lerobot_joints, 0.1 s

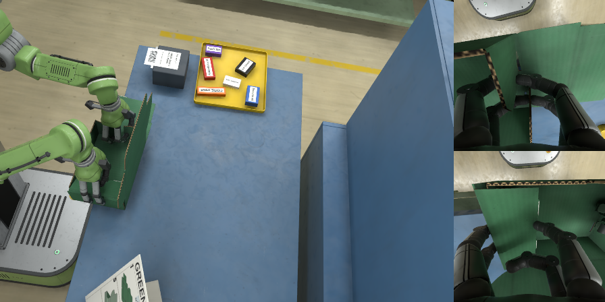R joints -20 -23 25 111 134 130 66, 381 -83 891, 17 8 -98, 4 100 9, 59, tips 18 -61 147, 18 14 149, -18 -23 101, -18 -62 146. L joints -15 -24 25 102 142 113 55, 391 117 833, 18 -3 -98, 22 98 1, 0, tips 19 -14 128, 18 -27 134, -18 -6 130, -18 9 129. Torso joints 781. Base. Camera 641 -627 2064, 6 52 -85, 99 11 13
{"right_j1.pos": -20.4, "right_j2.pos": -22.6, "right_j3.pos": 25.5, "right_j4.pos": 111.3, "right_j5.pos": 133.9, "right_j6.pos": 129.6, "right_j7.pos": 66.4, "right_grip.pos": 47, "right_thumb_x.pos": 18.3, "right_thumb_y.pos": -61.0, "right_thumb_z.pos": 146.7, "right_index_x.pos": 18.4, "right_index_y.pos": 14.1, "right_index_z.pos": 148.9, "right_middle_x.pos": -18.4, "right_middle_y.pos": -22.6, "right_middle_z.pos": 101.0, "right_ring_x.pos": -18.4, "right_ring_y.pos": -61.9, "right_ring_z.pos": 145.7, "left_j1.pos": -15.2, "left_j2.pos": -24.4, "left_j3.pos": 25.5, "left_j4.pos": 101.9, "left_j5.pos": 142.0, "left_j6.pos": 113.3, "left_j7.pos": 55.2, "left_grip.pos": 0, "left_thumb_x.pos": 19.4, "left_thumb_y.pos": -13.6, "left_thumb_z.pos": 127.8, "left_index_x.pos": 18.4, "left_index_y.pos": -27.0, "left_index_z.pos": 134.5, "left_middle_x.pos": -18.4, "left_middle_y.pos": -5.9, "left_middle_z.pos": 129.9, "left_ring_x.pos": -18.4, "left_ring_y.pos": 9.1, "left_ring_z.pos": 128.6, "t1.pos": 781.1, "forward.pos": 0.0, "left.pos": 0.0, "turn_left.pos": 0.0}

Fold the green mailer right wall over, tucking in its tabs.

{"right_j1.pos": -25.0, "right_j2.pos": -24.3, "right_j3.pos": 21.1, "right_j4.pos": 114.6, "right_j5.pos": 133.7, "right_j6.pos": 118.7, "right_j7.pos": 76.4, "right_grip.pos": 36, "right_thumb_x.pos": 18.4, "right_thumb_y.pos": -57.0, "right_thumb_z.pos": 147.3, "right_index_x.pos": 18.4, "right_index_y.pos": 3.7, "right_index_z.pos": 144.8, "right_middle_x.pos": -18.4, "right_middle_y.pos": -22.7, "right_middle_z.pos": 100.7, "right_ring_x.pos": -18.4, "right_ring_y.pos": -56.4, "right_ring_z.pos": 146.8, "left_j1.pos": -15.4, "left_j2.pos": -24.3, "left_j3.pos": 25.3, "left_j4.pos": 101.8, "left_j5.pos": 141.8, "left_j6.pos": 113.0, "left_j7.pos": 55.5, "left_grip.pos": 0, "left_thumb_x.pos": 19.1, "left_thumb_y.pos": -27.2, "left_thumb_z.pos": 111.8, "left_index_x.pos": 18.4, "left_index_y.pos": -2.1, "left_index_z.pos": 125.2, "left_middle_x.pos": -18.4, "left_middle_y.pos": 3.9, "left_middle_z.pos": 124.2, "left_ring_x.pos": -18.4, "left_ring_y.pos": -1.0, "left_ring_z.pos": 122.8, "t1.pos": 781.0, "forward.pos": 0.0, "left.pos": 0.1, "turn_left.pos": 0.0}
